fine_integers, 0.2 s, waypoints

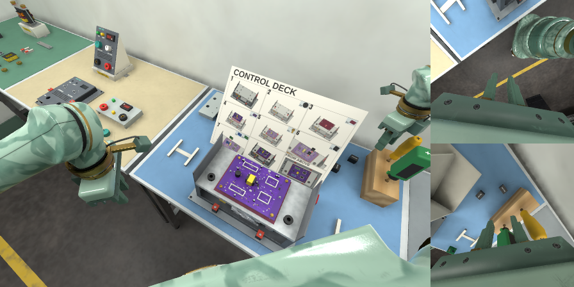R 333 -597 171, -11 -9 -99, 21 -98 6, 36. L 332 143 222, -2 1 -100, -100 1 2, 22. Base. Camera 113 -18 646, 58 -14 -80, -24 -97 0
33252,-59667,17074,30448,3224,-1822,3582,33248,14257,22231,21962,-22290,-321,2172,0,0,0

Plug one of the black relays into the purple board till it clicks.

34524,-60569,13820,29904,5724,-2309,3582,33244,14265,22229,21959,-22287,-325,2172,-3,2,1
